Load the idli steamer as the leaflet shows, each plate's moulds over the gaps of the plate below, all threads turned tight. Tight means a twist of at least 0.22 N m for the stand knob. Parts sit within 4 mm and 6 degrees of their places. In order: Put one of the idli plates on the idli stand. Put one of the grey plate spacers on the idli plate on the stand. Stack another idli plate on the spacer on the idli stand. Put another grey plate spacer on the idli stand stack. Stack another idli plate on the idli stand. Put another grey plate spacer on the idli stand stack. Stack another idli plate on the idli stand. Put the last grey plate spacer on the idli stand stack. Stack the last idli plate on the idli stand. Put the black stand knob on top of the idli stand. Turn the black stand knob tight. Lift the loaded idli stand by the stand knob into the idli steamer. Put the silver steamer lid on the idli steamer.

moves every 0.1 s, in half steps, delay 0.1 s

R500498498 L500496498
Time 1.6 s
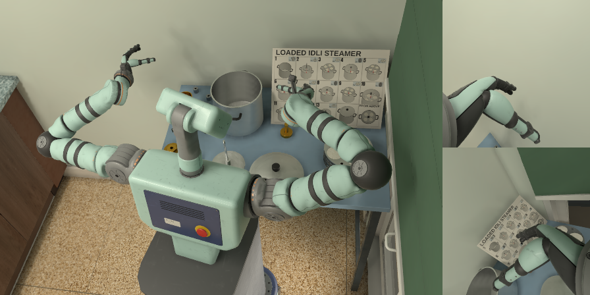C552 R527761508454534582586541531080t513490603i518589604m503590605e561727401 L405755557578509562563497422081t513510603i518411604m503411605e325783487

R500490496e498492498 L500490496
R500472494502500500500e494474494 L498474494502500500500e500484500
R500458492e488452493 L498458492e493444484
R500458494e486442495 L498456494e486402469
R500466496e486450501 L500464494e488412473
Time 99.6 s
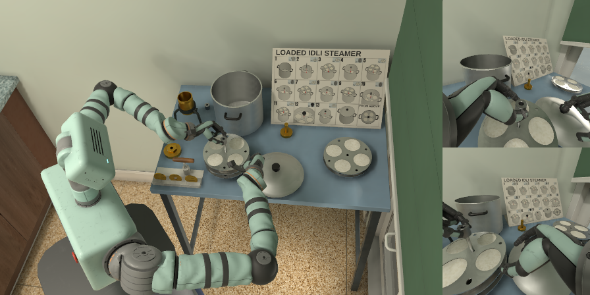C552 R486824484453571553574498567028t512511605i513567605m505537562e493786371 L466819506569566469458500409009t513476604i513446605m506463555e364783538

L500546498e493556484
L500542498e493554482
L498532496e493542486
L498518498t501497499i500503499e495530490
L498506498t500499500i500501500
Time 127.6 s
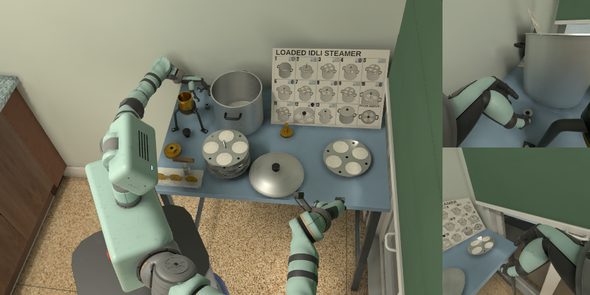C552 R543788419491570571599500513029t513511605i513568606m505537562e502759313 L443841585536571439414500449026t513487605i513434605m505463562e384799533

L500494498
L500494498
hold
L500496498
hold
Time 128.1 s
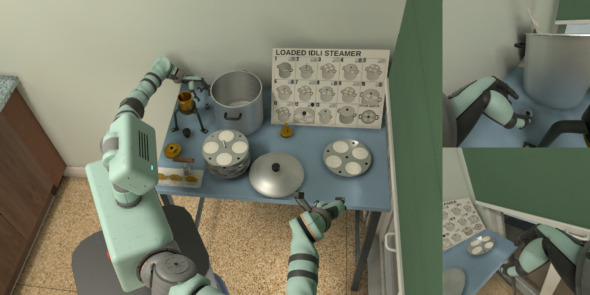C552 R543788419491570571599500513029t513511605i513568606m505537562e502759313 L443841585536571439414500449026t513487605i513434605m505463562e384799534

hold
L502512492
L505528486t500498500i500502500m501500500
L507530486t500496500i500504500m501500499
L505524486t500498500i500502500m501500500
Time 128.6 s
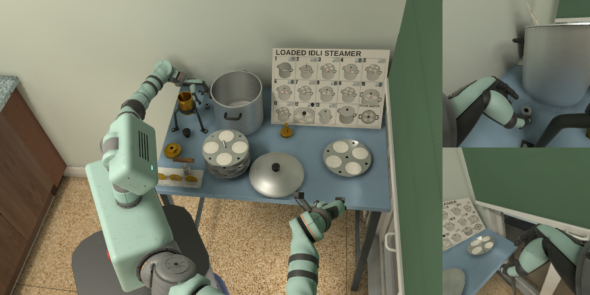C552 R543788419491570571599500513029t513511605i513568606m505537562e502759313 L444846583536571439414500449023t513485605i513436605m505463562e385801532

L505520486t500498500i500502500
L503514488t500494499i501505499m500500499
L502506492t500498500i500501500m499500500
L500500496t500495499i500505500m499500499
Lt500502500i500499501m500500501
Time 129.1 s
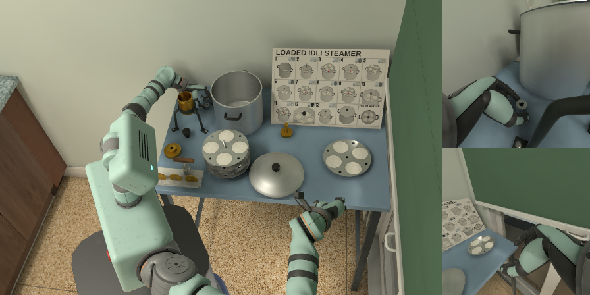C552 R543788419491570571599500513029t513511605i513568606m505537562e502759313 L445850581536571439414500449018t513481604i513439605m505463562e385804531

Lt500499500i500501500
Lt500494500i500506500
Lt500494500
Lt500496499i500505499m500500499
Lt499500500i500501500m499500500
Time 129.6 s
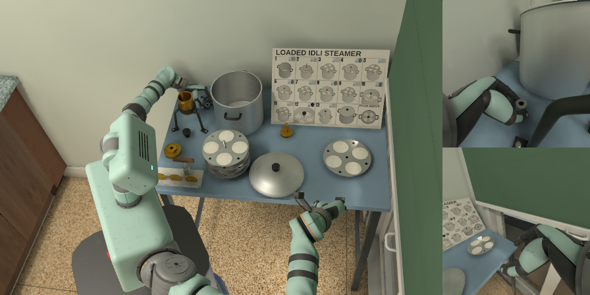C552 R543788419491570571599500513029t513511605i513568606m505537562e502759313 L445850581536571439414500449010t513476604i513445605m505463562e385804531

Lt500499500i500502500
Lt500496499i500505499m500500498
hold
Lt500495499i500505499m500500497
Li501505499m500500497
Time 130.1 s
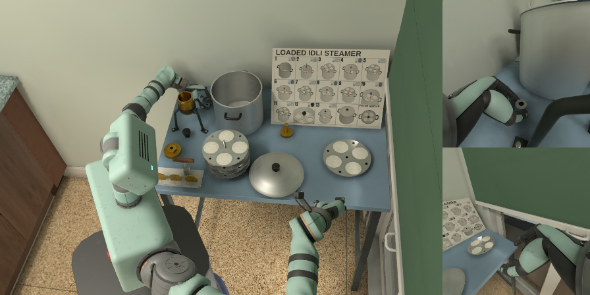C552 R543788419491570571599500513029t513511605i513568606m505537562e502759313 L445850581536571439414500449009t513476604i513446605m505463560e385804531

hold
L500492496m500500497
L500478496
L498460498
L498442498500502500500
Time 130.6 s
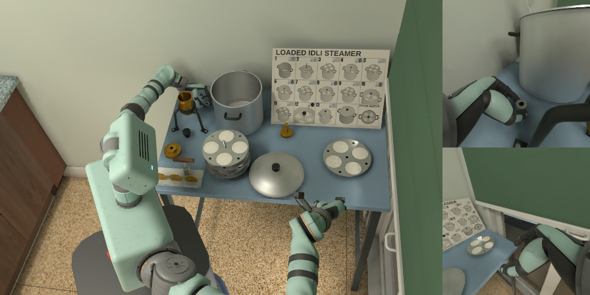C552 R543788419491570571599500513029t513511605i513568606m505537562e502759313 L445846581536571439414500449009t513476604i513447605m505463556e382803531

L500428498500506500500
L500414498500508498500
L500400496500510498500
L500392494500510500500
L503392488500512500500
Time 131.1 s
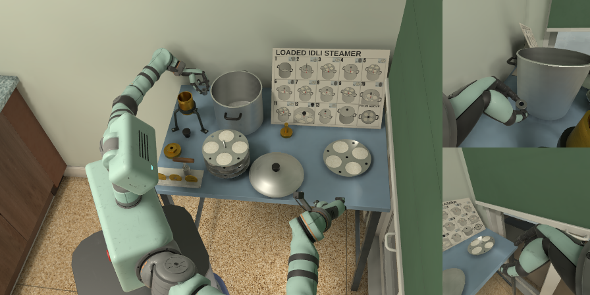C552 R543788419491570571599500513029t513511605i513568606m505537562e503759313 L445822581531571437410500456009t513476604i513447605m505463556e378793535

L508398469500514500500e492466508
L513410451498514500500
L518432429498514498500
L525454410500514498500
L526474402498512500500
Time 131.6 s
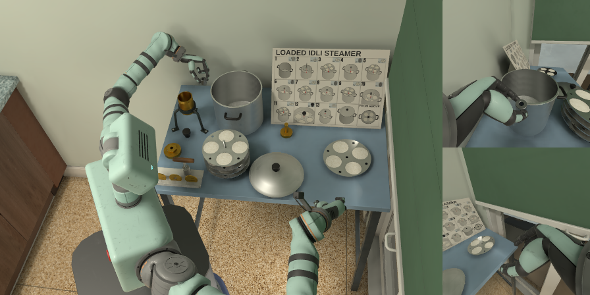C552 R543788419491570571599500513029t513511605i513568606m505537562e502758313 L450802566523571434405500468009t513476604i513447605m505463556e371787535

L528490398498512500500
L528496396498512498500
L528498396498510498500
L528500398498510498500
L528502398498512498500
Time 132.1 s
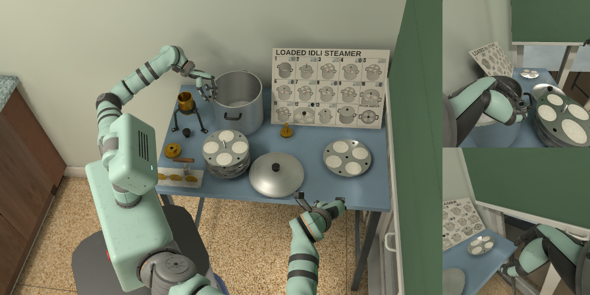C552 R543788419491570571599500513029t513511605i513568606m505537562e503758313 L458801538516571431403500478008t513476604i513447605m505463556e365790532

L528510398500512498500e510524495
L528520402500510498500e514530495
L527530408498510500500e518530495
L525534416498510500500
L518530433500508498500
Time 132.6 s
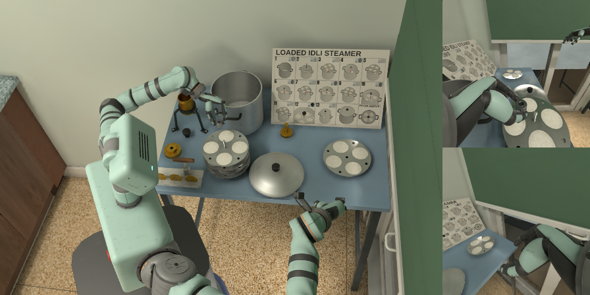C552 R543788419491570571599500513029t513511605i513568606m505537562e503759313 L464806515509571430401499487008t513476604i513447605m505463556e367795531

L511522453500504498500
L507510476
hold
hold
L498498498
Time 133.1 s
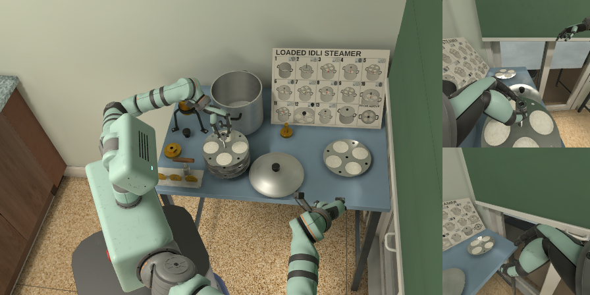C552 R543788419491570571599500513029t513511605i513568606m505537562e502759313 L467811506507571430401500490008t513476604i513447605m505463556e369799530

L498500498500502500500
L498504498
L498508498500500502500
L498512498
L498514498
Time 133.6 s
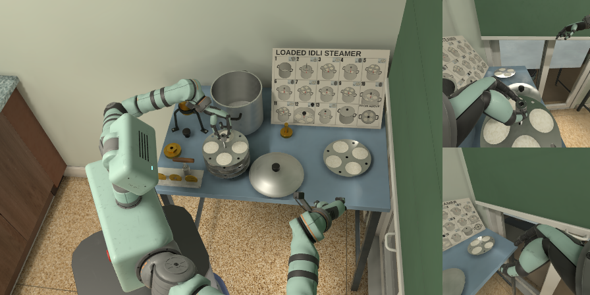C552 R543788419491570571599500513029t513511605i513568606m505537562e502759313 L467813506506571430400499490008t513476604i513447605m505463556e370800530

L498516498
L498518498t501495499
L498526500
L498532500
L498528498
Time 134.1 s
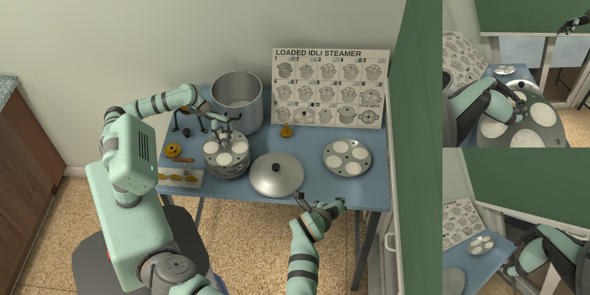C552 R543788419491570571599500513029t513511605i513568606m505537562e503759313 L467820506506571429400499490008t513476604i513447605m505463556e369804527

L498520498t501497499i500503499
Lt500499500i500501500
Lt500501500i500499500
Lt500501500
L500498498t500502500i500498500
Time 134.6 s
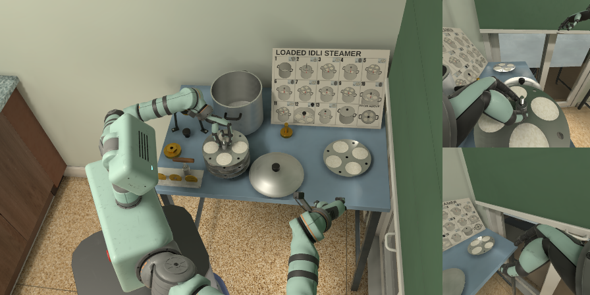C552 R543788419491570571599500513029t513511605i513568606m505537562e503759313 L466823506506571430400499490010t513477604i513445605m505463556e369806527

Lt500503500i500497500
Lt500506500i500493500m500500501
Li500493500m500501503
Lt500504500m500500505
hold
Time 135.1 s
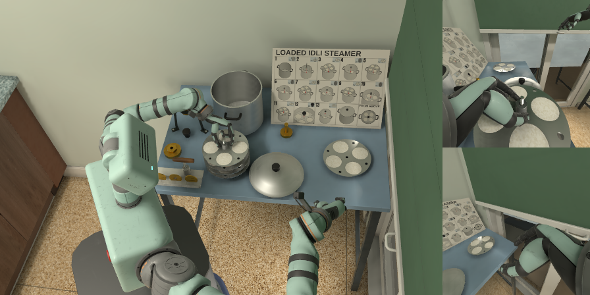C552 R543788419491570571599500513029t513511605i513568606m505537562e503759313 L467823506506571430400499490020t513483604i513438605m505464559e369806527

Lm500499503
Lt500501500m500500502
hold
hold
hold
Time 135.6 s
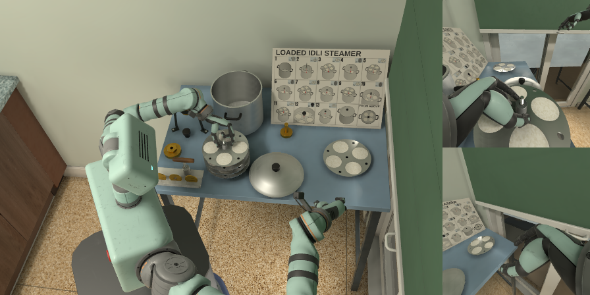C552 R543788419491570571599500513029t513511605i513568606m505537562e503759313 L467823506506571430400499490021t513484604i513437605m505464562e369806527

hold
L496498500
hold
hold
hold
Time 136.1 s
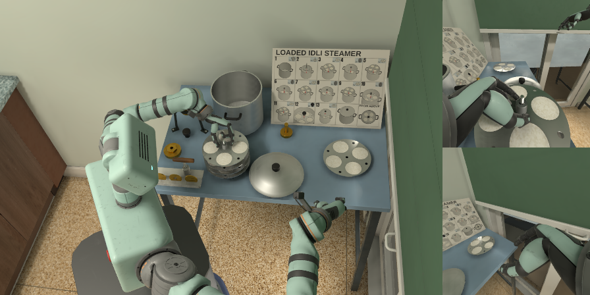C552 R543788419491570571599500513029t513511605i513568606m505537562e503759313 L466823506506571430400499490021t513484604i513437605m505464562e369806526

R493502518500498500500 L499482510
R486508541498494498500 L497462522t500501500i500499500
R482514563496490498500 L500446526502498502500e509472519
R479516579496488498500 L510434525502494502500t500503500i500497500e515464523
R477518588496486498500 L534430532504486500500t500504500i500496500
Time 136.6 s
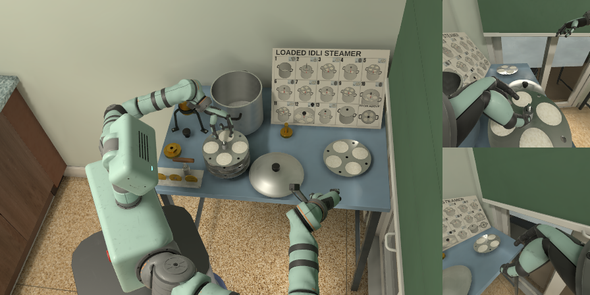C552 R540792432487572568598500519029t513511605i513568606m505537562e509763324 L467813512507571430401498488023t513485604i513436605m505464562e370799531

R475518588496486496500 L559438541508476500500t500503500i500498500
R473520588498486496500 L575458548508470500500t500502500i500498500
R475520588498486498500 L585480551510468499500
R475520590496486498500 L587494551510468499500e571500510
R475520590496486496500 L581502549510470497500
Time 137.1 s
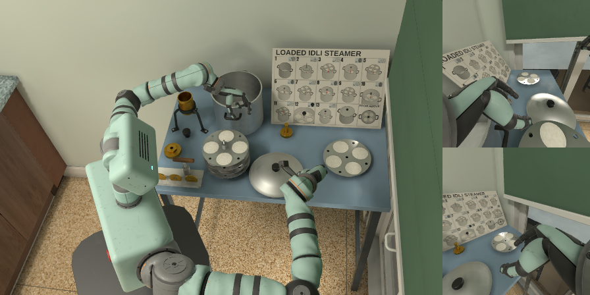C552 R533798457479575563594499533029t513511605i513568606m505537562e516769347 L489804526523576440407499463028t513488604i513433605m505464562e386792536

R473520590496488496500e503510590 L564506538508476498500
R473518588498488496500 L545506523506482500500
R475516582498486496500 L523502511504490500500
R478514575498488498500
R482512559498492498500
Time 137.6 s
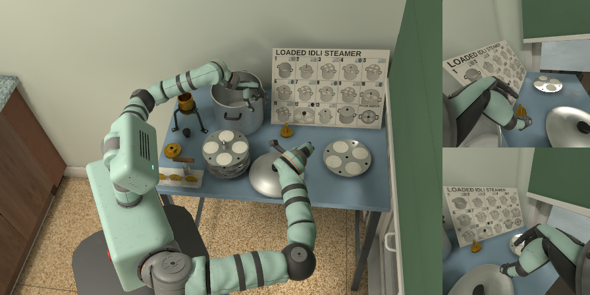C552 R526804482473578556589498545029t513511605i513568606m505537562e515772371 L500806533531579447413501451028t513488604i513433605m505464562e395793536

R488506539498494498500
R495502518
hold
R498496496502500500500
R498496496
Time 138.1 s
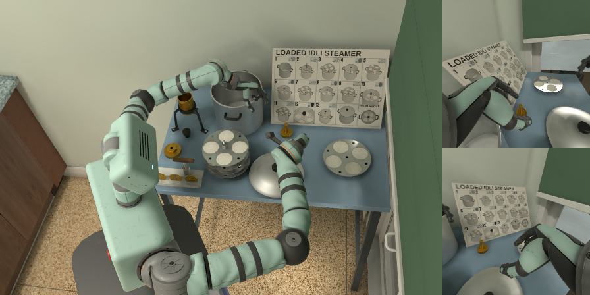C552 R525806487472579555588498547029t513511605i513568606m505537562e513772377 L500806532531579447413502451028t513488604i513433605m505464562e395793536

B501499500
B507495500
B517488501
B529480502
B538472502
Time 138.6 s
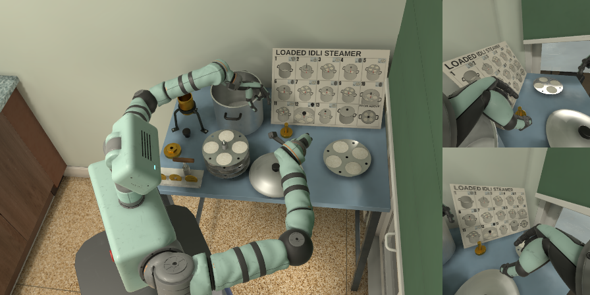C552 R531805486473579555588498548029t513511605i513568606m505537562e522773376 L506805531532578447413502451028t513488604i513433605m505464562e403793534

B544468503
B547467503
B545468502
B539472502
B530479502
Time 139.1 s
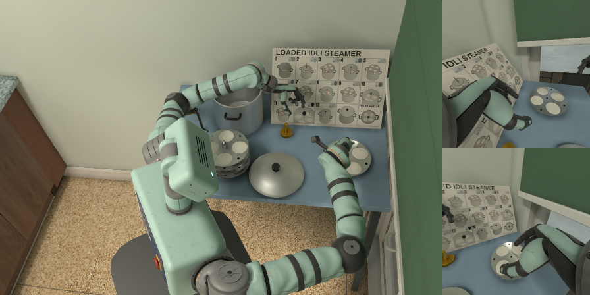C552 R562806481471579555587499548029t513511605i513568606m505537562e551773370 L536806525532579447413501450028t513488604i513433605m505464562e430793528

B519487501
hold
hold
R490494501 B500500500
Le504480506
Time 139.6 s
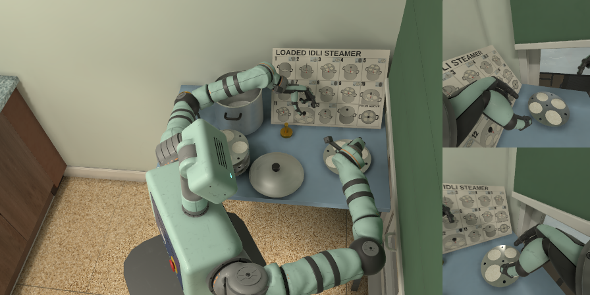C552 R566805480472579555587498549029t513511605i513568606m505537562e557772369 L540805524532579447414502450028t513488604i513433605m505464562e435793527

L510500495e495446516
Le489426519
Le491424515
Le497426510
Le500436506
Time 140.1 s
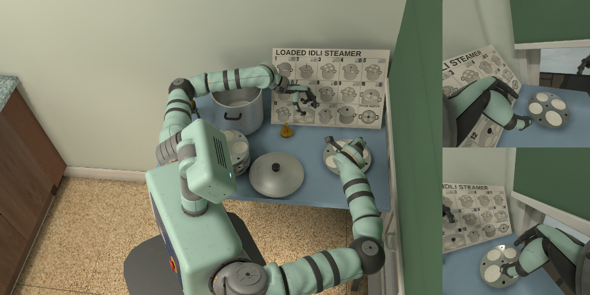C552 R567806480471579555587498549029t513511605i513568606m505537562e557773369 L542806524532579447414502450028t513488604i513433605m505464562e433774531

L496496498e504444502
Le506446500
Le510454499
Le512464499
L498496498
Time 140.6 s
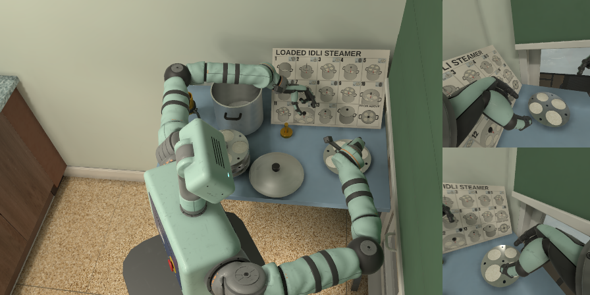C552 R567806480471579555587498549029t513511605i513568606m505537562e557773369 L541806524532579447414502450028t513488604i513433605m505464562e434759531

hold
hold
hold
hold
R508516496500504500500 L514518497500504500500
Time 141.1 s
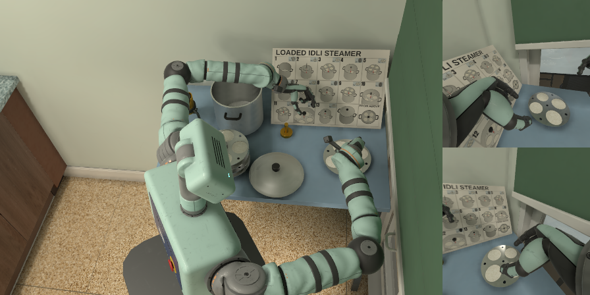C552 R567806480471579555587498549029t513511605i513568606m505537562e557773369 L541806524532579447414502450028t513488604i513433605m505464562e434759531

R518540495500506500500 L530540498500506500500
R526562494500510500500 L544560501500508500500
R532576492500512500500 L554574503500512500500
R536582492500514498500 L560582504502512500500e577578485
R536584492500516498500 L560584504502512498500e585580477
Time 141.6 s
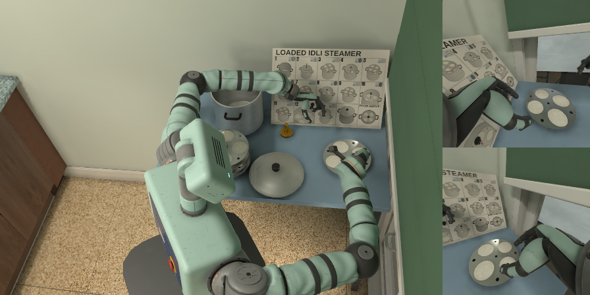C552 R575824479477579557592498540029t513511605i513568606m505537562e554783370 L554824526527579444409501458028t513488604i513433605m505464562e449775530

R534582492500514500500 L558582503502512498500
R532576492502512500500 L554578503502512498500
R524558493502510498500 L544560501502508500500
R516540493500508498500 L530542498502506500500
R508518496 L514518497
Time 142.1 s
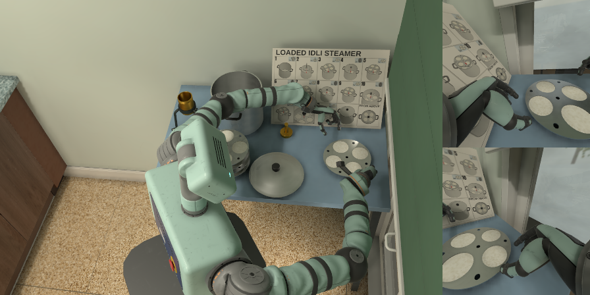C552 R583843478483579559595498530029t513511605i513568606m505537562e550794373 L567843527521578442405502468028t513488604i513433605m505464562e469792519

R500502498500502500500e499496510
Re500492506
hold
R500498496 L500498496
R502508498 L503508490
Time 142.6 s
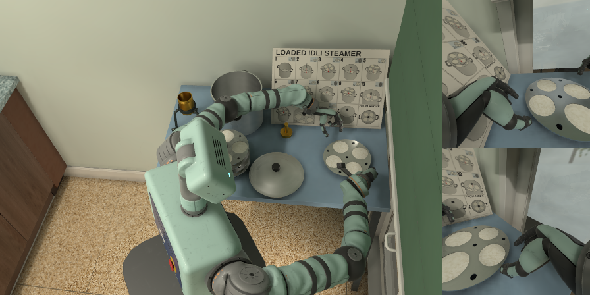C552 R583844478483579559596498529029t513511605i513568606m505537562e550794374 L568844527521579442405502468028t513488604i513433605m505464562e470793518

R502518502 L507518486
R500524504 L505524486
R496524504 L501524488
R496520504 L499518490
R494514504 L501512490
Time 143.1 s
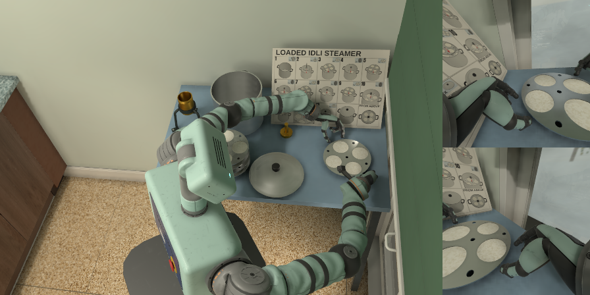C552 R584850480483579559596498530029t513511605i513568606m505537562e546797378 L569851524521579442405502468028t513488604i513433605m505464562e473796515

R496506502 L501504490
R494502504t499500500 L501500488
R494500506 L501500488
R496500506 L501500490
R496500504 L501498490t499501501
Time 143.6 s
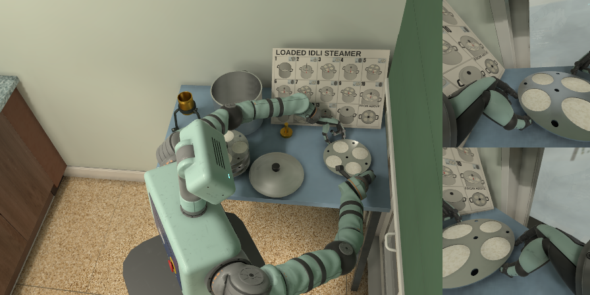C552 R583851481483579559596498529029t513511605i513568606m505537562e545797380 L570852522521579442405502468028t513488604i513433605m505464562e473797514

R496500504 L501498490
Rt499500499
Rt498501499
Ri500499500 Lt499501500
hold
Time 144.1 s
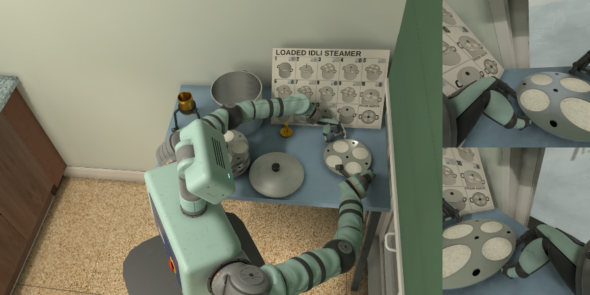C552 R583851482483579559596498529029t513510604i512568606m505537562e545797381 L570851522521579442405502468028t513489605i513432605m505464562e473797515

R496498500i501499499 L500498494
R496490500 L500490494
R496478500t499501501 L500478494
R494464498t500501501 L496464494t500501499
R488454495t501501501 L491454490t502500499
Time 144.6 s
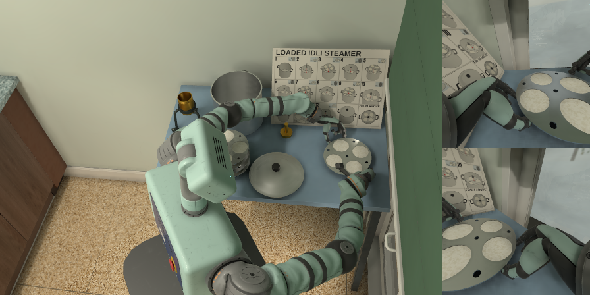C552 R583848482483579559596498529028t511511604i513568605m505537562e546796379 L570848522521579442405502468029t511490605i513432605m505464562e471795517

R479440491502502500500e519478483 L485440489500502500500
R475428489502504500500t502501500i500499501 L481428489e478456527
R471420490 L477422487500504500500t503499500e474450528
R469414488500502500500t503501500 L475418487t503499501e475452526
R465412486500502500500t503500500 L473416486498504500500e471452522
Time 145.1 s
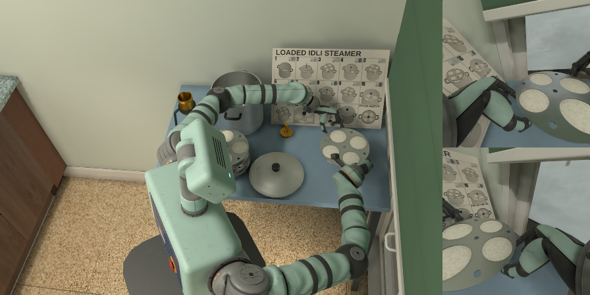C552 R577830480485579560596498527028t511512605i512568605m505537562e552789373 L565830519520579442405502470029t512490604i513432605m505464562e462782525

R461416484500504500500t503500500 L469418484498504500500t503499501
R451424481t503500500 L457426481500504500500
R438434476500504502500i501499500 L446436475500506500500
R426448472e507484490 L436452472
R420464469500504500500e504490492 L430466468498504500500i500501500
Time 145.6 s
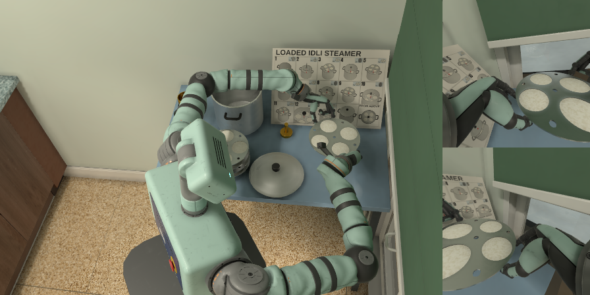C552 R563812474487579560597498523028t513511605i513567605m505537562e555784368 L552812514518579441404502473029t513489605i513432605m505464562e448769530

R416478467i501499500e500500496 L426480466500506500500
R414488467500502500500e498508500 L422490467500506500500
R418494467500502500500e496512506 L426496466
R424496471500502500500e495512510 L432498468498504502500
R438498476500502502500 L446498475t502499499
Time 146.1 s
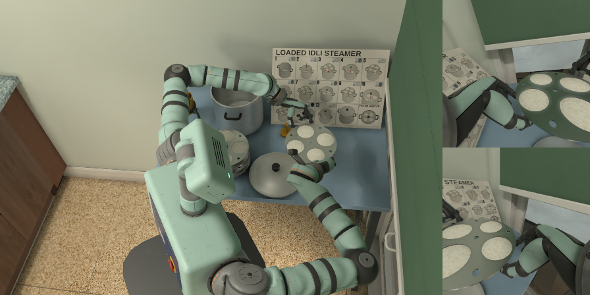C552 R541809466490579561598497520028t513511605i513567605m505537562e555786368 L532809506516579441403502476029t513489605i512432605m505464562e430760531

R455496483e491520511 L461498482
R475496489e490518507 L479498489500502500500
Li501501500
R496496496500500500500
hold
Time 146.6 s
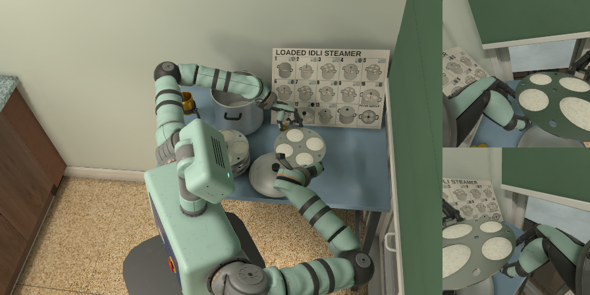C552 R535810464489579561598498519028t513511605i513567605m505537562e553789369 L527809504515579440403502478028t513489604i513433605m505464562e426758530

R498496498 Lt501500501
hold
Rt501501500i500500499 Li501500500 B500500501
B500500504
Lt501499500 B499499506
